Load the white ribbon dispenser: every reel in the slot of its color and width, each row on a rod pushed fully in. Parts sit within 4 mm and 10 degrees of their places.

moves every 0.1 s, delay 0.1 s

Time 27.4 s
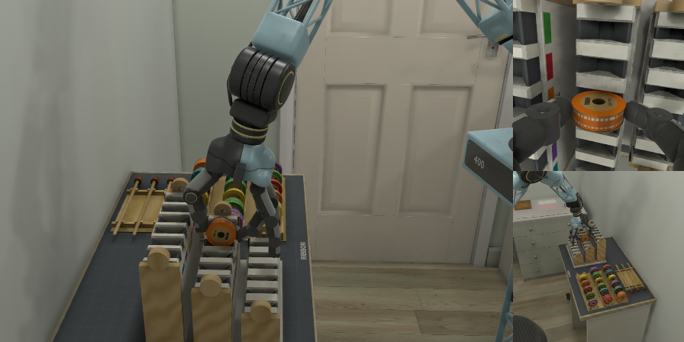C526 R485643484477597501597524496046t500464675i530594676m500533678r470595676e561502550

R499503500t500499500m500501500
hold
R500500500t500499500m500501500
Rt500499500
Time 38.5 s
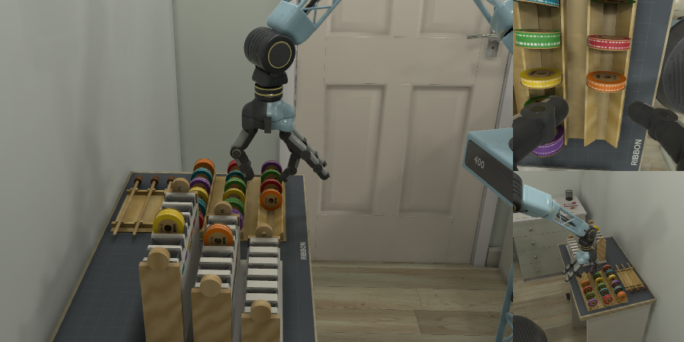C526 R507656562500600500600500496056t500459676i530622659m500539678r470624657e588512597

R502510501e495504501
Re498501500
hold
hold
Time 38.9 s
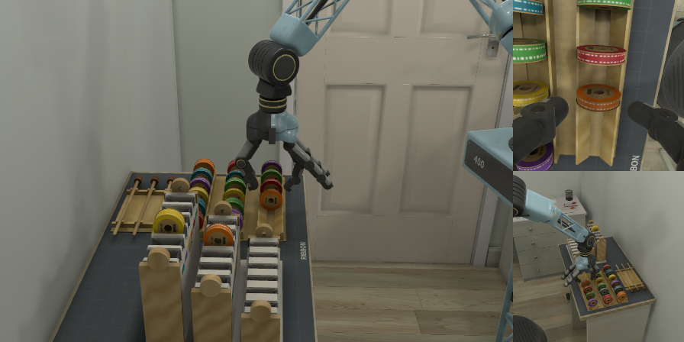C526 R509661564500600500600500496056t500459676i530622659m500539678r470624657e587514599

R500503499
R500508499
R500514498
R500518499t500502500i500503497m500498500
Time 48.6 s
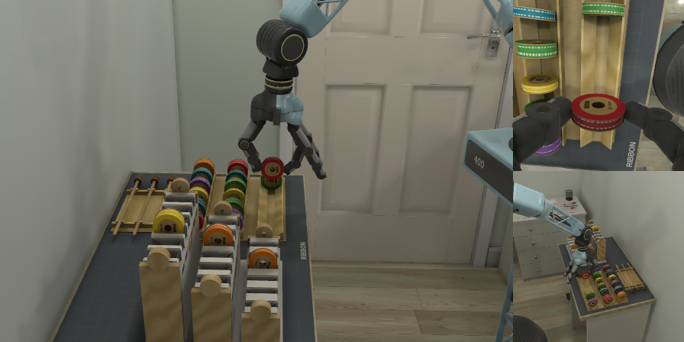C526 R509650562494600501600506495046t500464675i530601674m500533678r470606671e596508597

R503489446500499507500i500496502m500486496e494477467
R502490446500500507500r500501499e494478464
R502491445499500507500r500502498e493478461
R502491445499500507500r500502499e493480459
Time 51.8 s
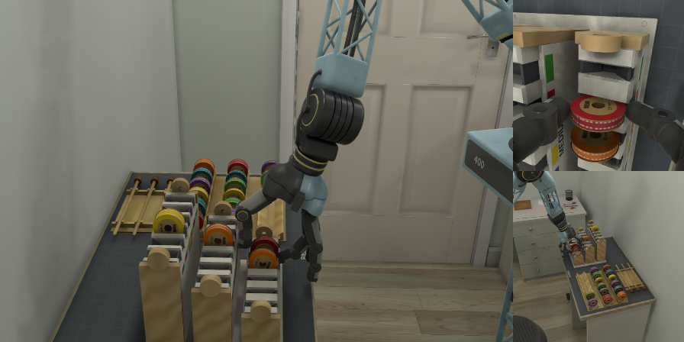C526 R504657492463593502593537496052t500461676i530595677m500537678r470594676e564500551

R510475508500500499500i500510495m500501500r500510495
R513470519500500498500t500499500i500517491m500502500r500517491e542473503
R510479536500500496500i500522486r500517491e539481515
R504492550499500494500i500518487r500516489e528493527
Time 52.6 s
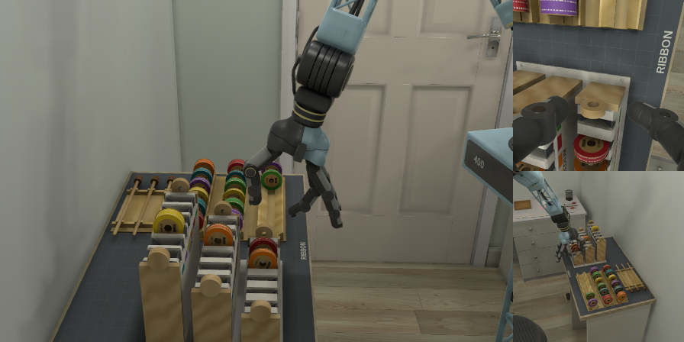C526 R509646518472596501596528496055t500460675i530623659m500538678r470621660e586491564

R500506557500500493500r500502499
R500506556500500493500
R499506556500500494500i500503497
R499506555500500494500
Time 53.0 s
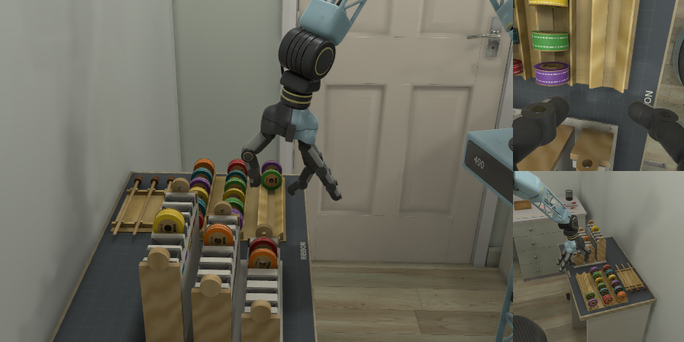C526 R510648541482598500598518496055t500460675i530622659m500539678r470625657e593498583

R500507555501500493500e511521534
R500507555501500493500e510522532
R500506555500501494500
R499507554500501494500
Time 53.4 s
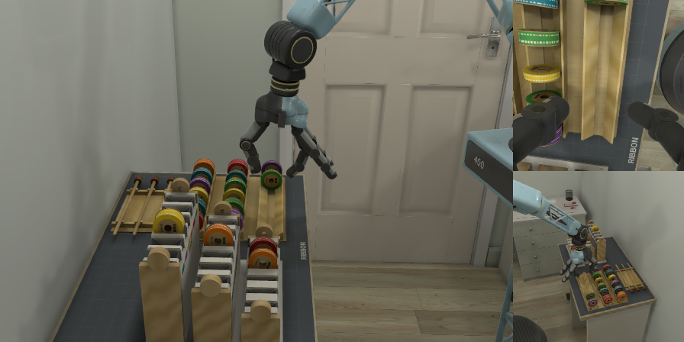C526 R510651565491600500600509496055t500460675i530622659m500539678r470625657e598507598

R499514549501500494500
R499520542501500495500
R500521526
R501517511
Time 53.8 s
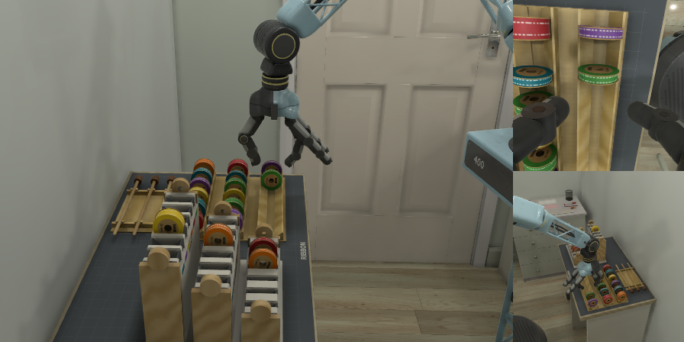C526 R510656583499600500600501496055t500460675i530622659m500539678r470625657e599517608

R499509501
R499503499
R500500500
hold
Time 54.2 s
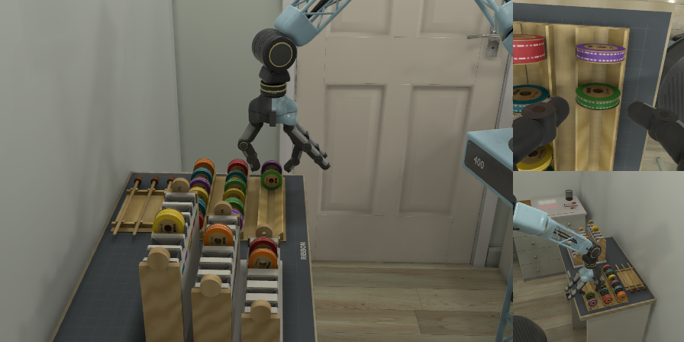C526 R510662588500600500600500496055t500460675i530622659m500539678r470625657e597519609

R500500500
R500504500
R500508499e497507504
R499514499
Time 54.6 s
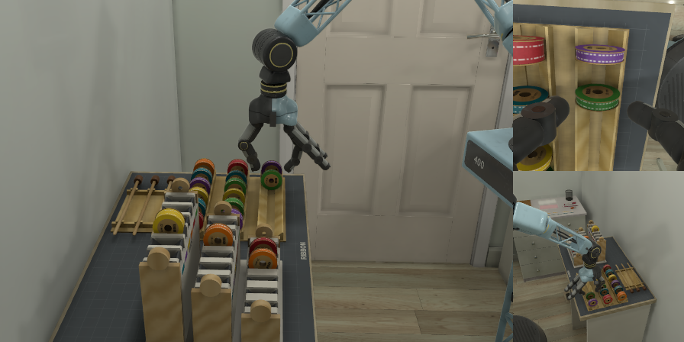C526 R510662588500600500600500496055t500460675i530622659m500539678r470625657e597520609

R499517500t500501500i500503497m500499500
R500516499t500504500m500495500
R500512499
R500506500t500504500i500503497m500495500
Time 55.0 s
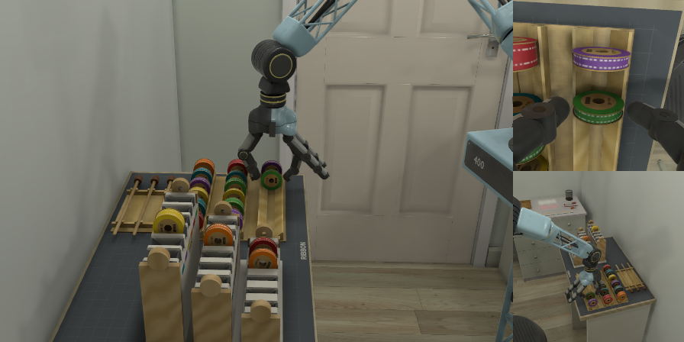C526 R509668588500600500600500496055t500460675i530622660m500538678r470625657e594524611

Rt500502500
Rt500508498i500500499m500486496r500497503
Rt500515496i500497503m500475492r500493506
R500499500t500516496i500494505m500475492r500492507
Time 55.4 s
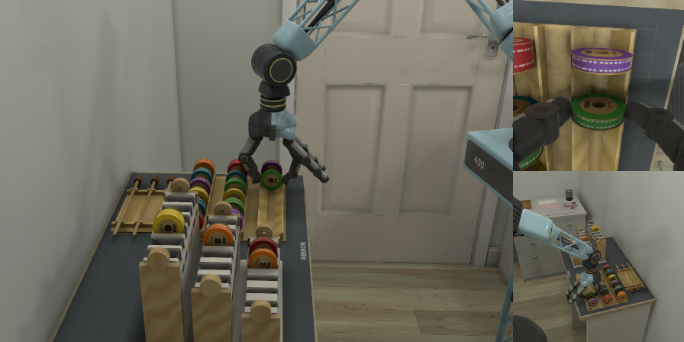C526 R509670588500600500600500496048t500463675i530620661m500534678r470624657e593524611

R500492500t500517496i500493505m500476493r500492506
R500483499i500493505m500478494r500492506
R501469498t500515496i500494504m500479494r500492506
R501459493t500513497i500494504m500479495r500492505
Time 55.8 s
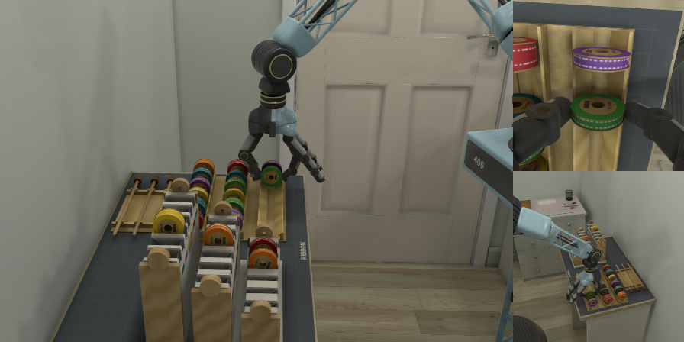C526 R509667588500600500600500496045t500464675i530612667m500533677r470614666e595522610

R501462477500500502500t500512497i500494504m500481495r500493504e514475485
R501473460500500505500i500494503m500482495r500496502e508476481
R501484448500500506500t500511498r500494503e501476477
R502488444500500507500t500510498i500497501m500483496r500493504e496476473
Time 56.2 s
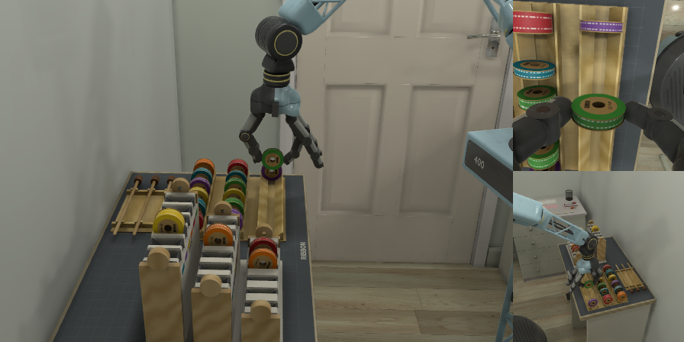C526 R510652579496600501600504496046t500464675i530605672m500533678r470606671e600512604

R502491443500499507500i500495503m500484496
R502491444500499507500i500494503r500495502
R502492444499500507500t500510498m500485496
R502491444499500507500r500498501
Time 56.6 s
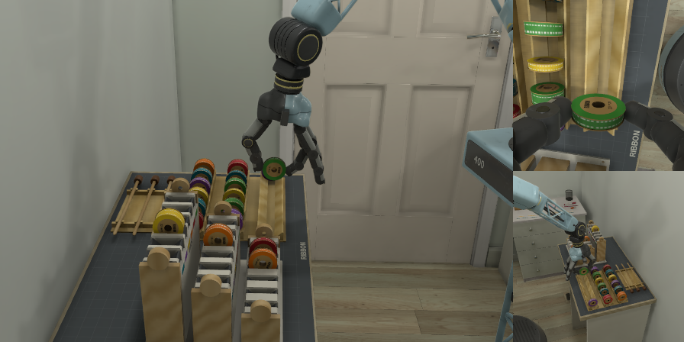C526 R510648556486599502599514496046t500464675i530599675m500533678r470599675e598501591

R502491444500500507500i500498501r500497501
R502492444500500507500i500498501e491480458
R501493443499499507500
R501495445499499507500e489489465
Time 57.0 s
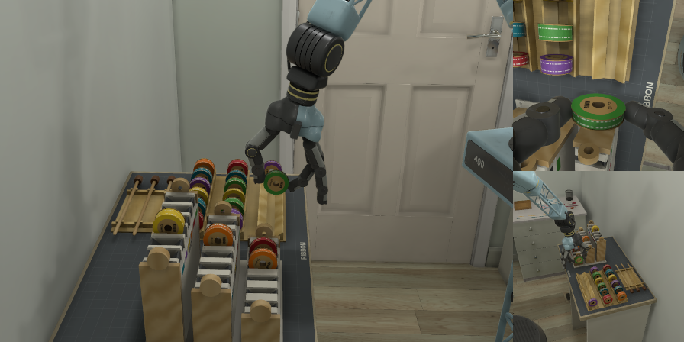C526 R511644532476597502597524496046t500464675i530596676m500533678r470595676e594491572

R500496445500500507500e485498478
R499499447500500507500e481502482
R496507458500500505500e474507484
R493515469499500503500e469512490
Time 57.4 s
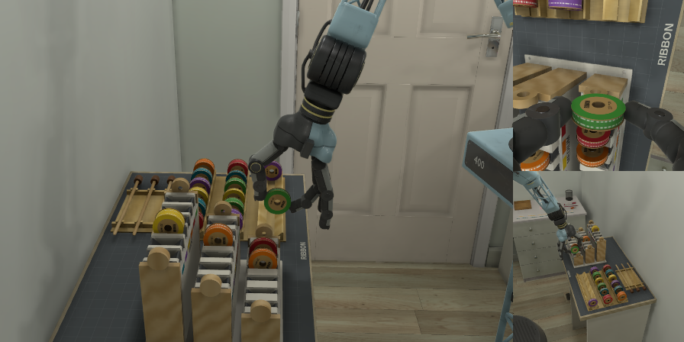C526 R511643512467594502594533496046t500464675i530595676m500533678r470594676e587489560

R492518484499500502500e472515498
R493516496e479514503
R497510500
hold
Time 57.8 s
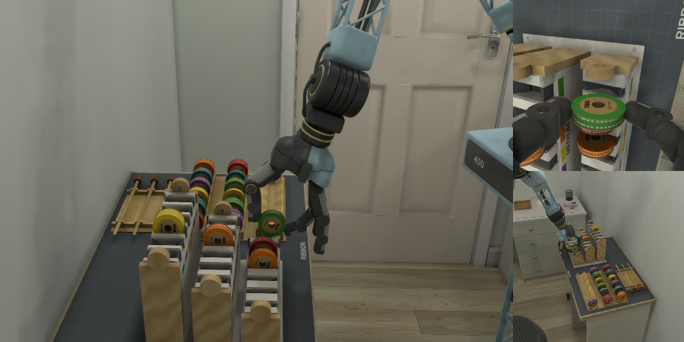C526 R508648501463593502593537496046t500464675i530595676m500533678r470594676e576494558

hold
hold
R498504501
R496508501
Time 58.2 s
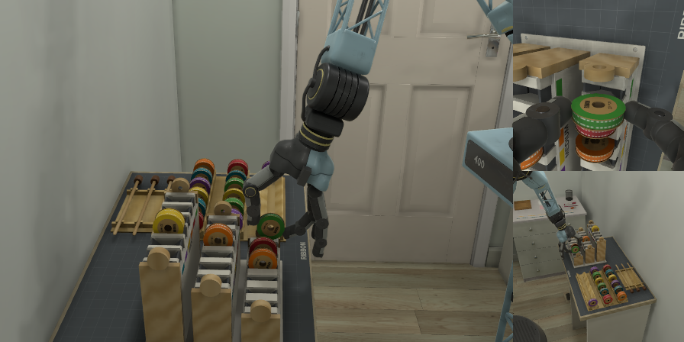C526 R507650501463593502593537496046t500464675i530595676m500533678r470594676e575495559

R495512500
R495513500
R496511501
R497509501t500507499m500489498
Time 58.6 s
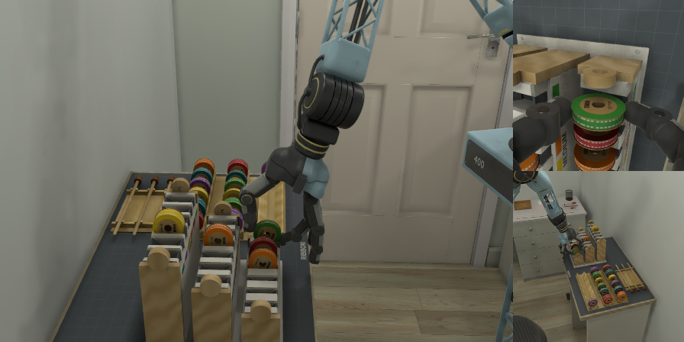C526 R506655501463593502593537496046t500464675i530595676m500533678r470594676e570499560

R498506500t500502499m500496499
Rt500499500m500501500
R499501500
Rt500499500
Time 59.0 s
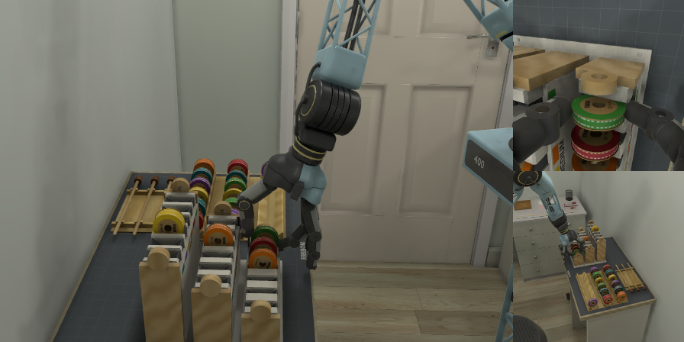C526 R505657501463593502593537496049t500463675i530595676m500535678r470594676e568501561

Rt500499500m500501500
Rt500498500m500501500
R500499500t500498500m500501500
R503494500
R506486501e516488498
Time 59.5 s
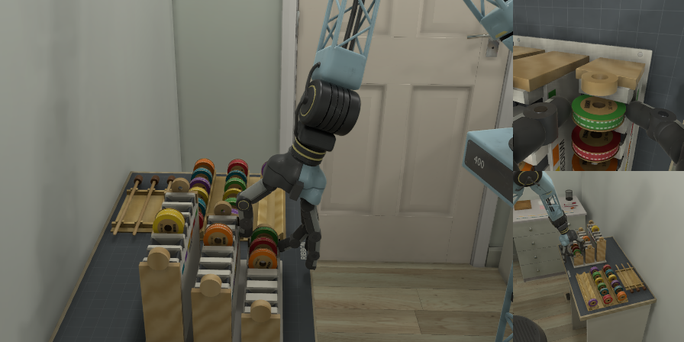C526 R505657501463593502593537496052t500462675i530595676m500537678r470594676e568501561

R510475510500500499500i500510495r500510495e531478498
R512470522500500498500t500498500i500517491m500502500r500517491e543472499
R509479538500500496500i500521487r500517491e539480510
R504493551500500494500i500518487r500516489e529495525
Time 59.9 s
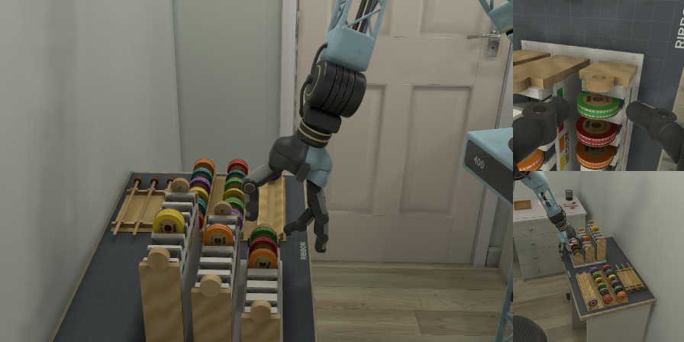C526 R508648506464593502593536496053t500460675i530604672m500537678r470602672e580493560

R500502558500500493500i500513490r500514490e521506536
R500504559499500494500i500508493r500511491e518511541
R501504557500500494500r500507494e517514543
R500505558500500493500i500502498
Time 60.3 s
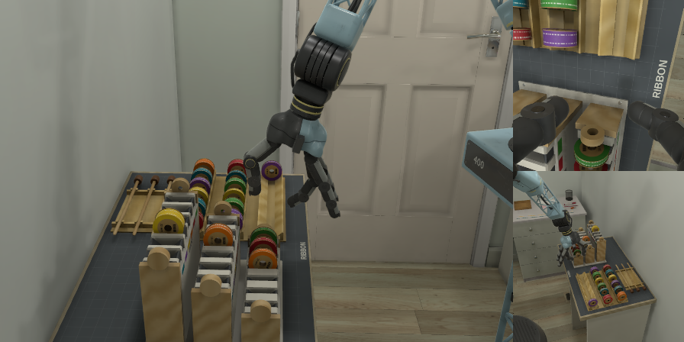C526 R509647528472596501596528496056t500459675i530622659m500539678r470621660e590494573

R499506558500500493500
R499505557500500494500
R500505557501500494500e515521535
R500506557501500494500
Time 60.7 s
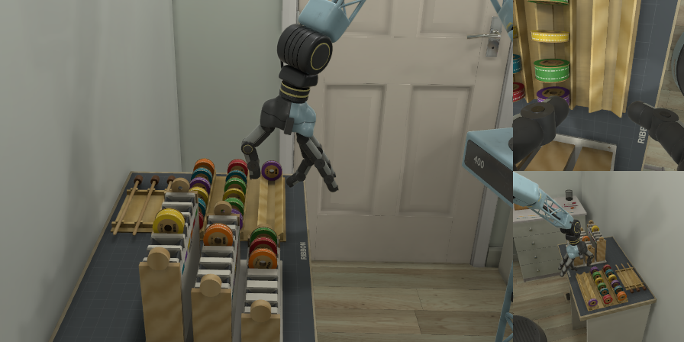C526 R510649552481598500598519496056t500459675i530624657m500539678r470624657e597502591

R500506557500501493500
R500505557500501493500
R500505557500500494500
R500507557501500494500e507522524
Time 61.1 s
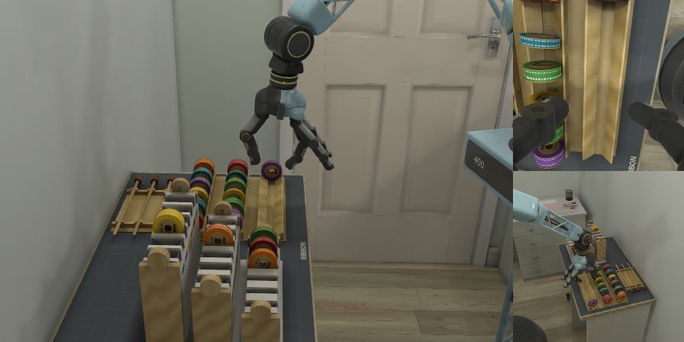C526 R510651576491600500600509496056t500459675i530624657m500539678r470624657e603511604

R500513552501500494500
R500519543501500495500
R500520527
R500517511
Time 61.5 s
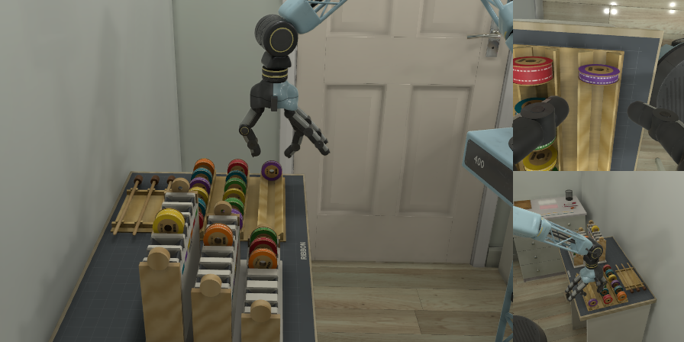C526 R510656596499600499600501496056t500459675i530624657m500539678r470624657e604521614

R499510502
hold
hold
hold
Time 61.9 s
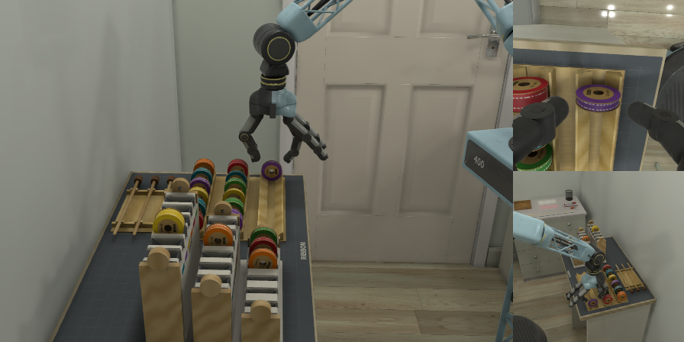C526 R510662601500600500600500496056t500459675i530624657m500539678r470624657e602524615

hold
R500504499
R500508499
R500514498
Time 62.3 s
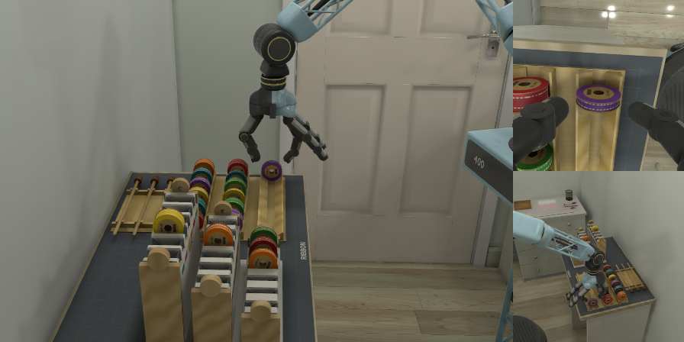C526 R510662601500600500600500496056t500459675i530624657m500539678r470624657e602524615

R500518498t500501500m500499500
R500516499t500504500m500495500
R500511500
Rt500504500m500496500
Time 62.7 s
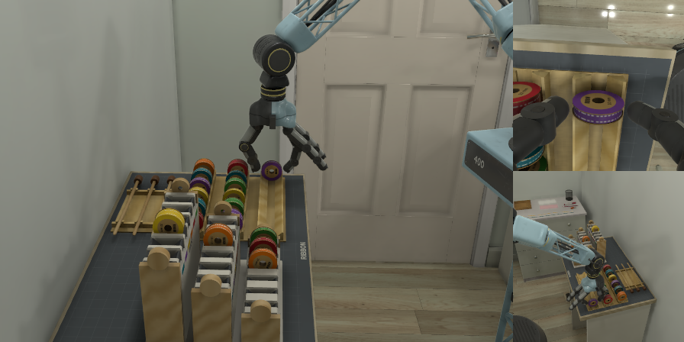C526 R510668600500600500600500496056t500459675i530624657m500538678r470624657e599527616

R500502500t500500501m500499500
R500500500t500507499i500497503m500488498r500497503
Rt500515496i500493506m500476493r500494505
R500499500t500519495m500471491r500493506
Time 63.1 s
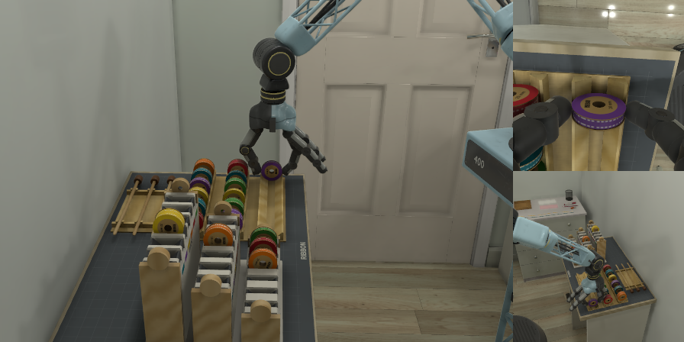C526 R510670600500600500600500496048t500463676i530624658m500534678r470624657e599528617

R500493500t500516495i500492506m500476492r500492506e504499501
R500483499t500515496i500492506m500477493r500492506e508494499
R500469498t500513497i500492506m500480495r500492506
R500458492t500512497i500492505m500482495r500492505
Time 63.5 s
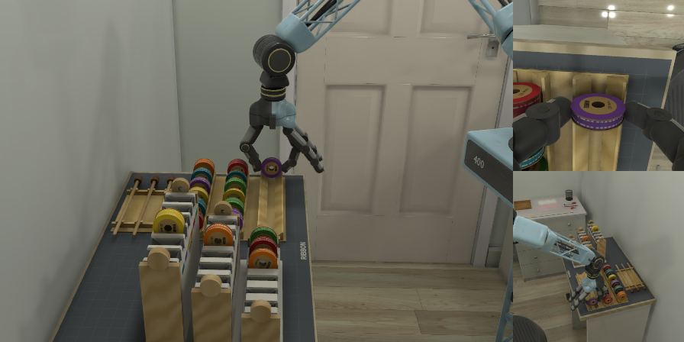C526 R510667601500600500600500496045t500464675i530614665m500533678r470615665e600527616

R501462477500500501500t500511498i500492505m500483496r500492505
R501474459500500503500t500510498i500492505m500484496r500492505
R500485447500500504500i500492504r500492505e498479480
R501490444500500504500t500510498m500485496r500492504
